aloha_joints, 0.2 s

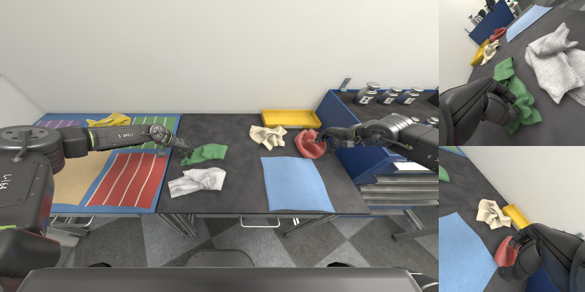R joints 110 85 -122 106 -102 41 -164, 497 -409 952, 0 0 -100, 98 18 0, 44, tips 13 11 104, 18 67 105, 3 68 105, -11 68 102, -23 70 92. L joints 84 42 -116 83 -60 32 128, 541 157 825, -1 3 -100, -32 95 4, 3, tips 13 -32 103, 19 -48 105, 5 -47 104, -9 -36 47, -18 -35 43. Torso joints 730. Base. Head 0 50. Camera 131 -1 1395, 64 0 -77, 0 -100 0
[1.470, 0.728, -2.021, 1.441, -1.039, 0.567, 2.239, 0.03, 0.013, -0.032, 0.103, 0.019, -0.048, 0.105, 0.005, -0.047, 0.104, -0.009, -0.036, 0.047, -0.018, -0.035, 0.043, 1.915, 1.479, -2.128, 1.854, -1.775, 0.724, -2.858, 0.55, 0.013, 0.011, 0.104, 0.018, 0.067, 0.105, 0.003, 0.068, 0.105, -0.011, 0.068, 0.102, -0.023, 0.070, 0.092, 0.730, 0.000, 0.000, 0.000, -0.001, 0.874]

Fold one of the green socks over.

[1.564, 0.663, -2.067, 1.437, -1.076, 0.646, 2.332, 0.00, 0.014, -0.041, 0.100, 0.019, -0.043, 0.103, 0.005, -0.043, 0.102, -0.009, -0.036, 0.047, -0.018, -0.035, 0.043, 1.915, 1.481, -2.128, 1.856, -1.776, 0.724, -2.858, 0.55, 0.013, 0.011, 0.104, 0.018, 0.068, 0.105, 0.003, 0.068, 0.105, -0.011, 0.069, 0.102, -0.023, 0.071, 0.092, 0.730, 0.000, 0.000, 0.000, 0.001, 0.874]
